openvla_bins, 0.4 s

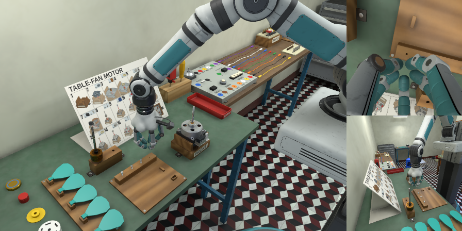R -92 103 1009, 2 81 59, -99 9 -9, 17, tips 0 -16 147, 16 -5 146, 10 14 146, -10 13 147, -16 -5 147. Base. Camera 761, 4 -82 -57

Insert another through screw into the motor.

103 147 114 123 89 113 28 128 128 128 128 128 128 128 128 128 128 128 128 128 128 128 128 128 128
